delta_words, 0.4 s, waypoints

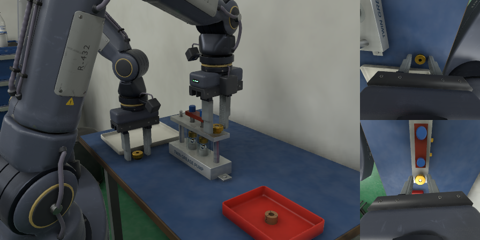R 71 248 676, 0 100 1, 79 0 61, 36. L -118 351 771, 0 100 0, -84 0 -54, 44. Base. Camera 367, -1 33 94, 100 3 0

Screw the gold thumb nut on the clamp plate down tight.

R right 0 ccw 55 L right 0 tipaway 0
